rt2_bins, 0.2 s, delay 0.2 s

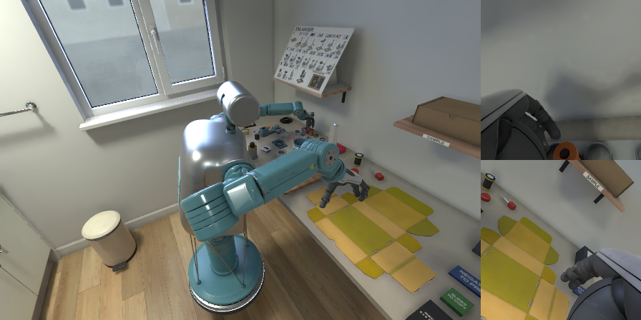R 382 -385 1042, 0 0 -100, 100 0 0, 96, tips 15 -12 123, 21 106 124, 4 106 125. L 748 432 809, 21 -21 -95, -71 -71 0, 18, tips 17 -24 107, 17 -69 108, 6 -44 71. Base. Camera 20 -790 1541, 15 81 -57, 97 -24 -9

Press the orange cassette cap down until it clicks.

0 128 128 128 128 128 128 0 128 128 128 128 128 128 128 128 128 128 127 127 127 127 128 228 128 129 128 128 128 128 128 128 128 128 128 128
